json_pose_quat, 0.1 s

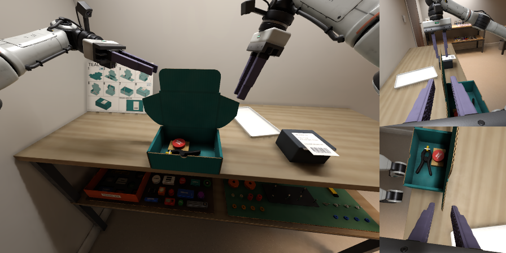R 577 -129 226, -3 26 -97, 100 -2 -3, 36. L 588 163 293, -3 -94 -34, -100 2 3, 35. Base. Head 4 34. Camera 158 7 365, 83 6 -55, 7 -100 0
{"right": {"position": [0.577, -0.129, 0.226], "rotation": [0.104, -0.711, -0.691, -0.082], "gripper": 0.036}, "left": {"position": [0.588, 0.163, 0.293], "rotation": [0.420, 0.579, -0.580, 0.390], "gripper": 0.035}, "base": [0.000, 0.000, 0.000], "head": [0.074, 0.588]}

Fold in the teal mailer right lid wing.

{"right": {"position": [0.575, -0.123, 0.200], "rotation": [0.103, -0.714, -0.688, -0.082], "gripper": 0.028}, "left": {"position": [0.586, 0.138, 0.285], "rotation": [0.422, 0.577, -0.582, 0.389], "gripper": 0.028}}
